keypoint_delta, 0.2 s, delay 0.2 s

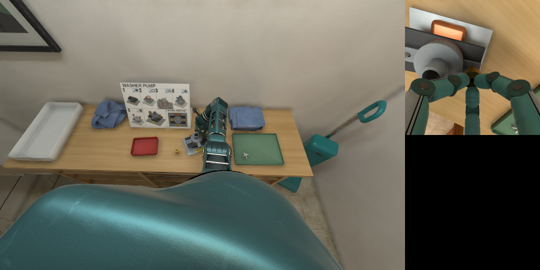R 11 769 466, 2 100 1, 100 -2 9, 8, tips 0 -14 152, 10 6 151, -10 6 151. Base. Camera 886, 0 86 50, 100 0 0

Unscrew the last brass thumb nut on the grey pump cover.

R499508501490499489501501505t500501500i505503503m496502503 B500500500
